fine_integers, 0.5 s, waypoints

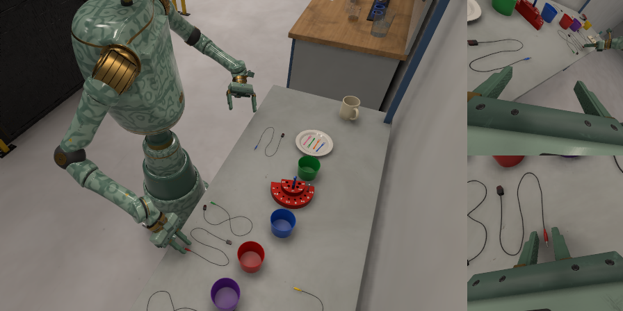R 223 -541 26, 60 -22 -77, -34 -94 0, 24. L 393 101 118, 16 -90 -40, -89 -30 34, 110. Base. Camera 450 -994 1033, -6 66 -75, 100 7 -2
22320,-54106,2558,28005,-4986,10215,2428,39284,10125,11828,18227,-10195,8630,11000,0,0,0

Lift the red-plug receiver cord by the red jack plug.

22772,-54205,1468,27999,-4988,10208,2428,39274,10146,11826,18220,-10194,8635,11000,4,0,1
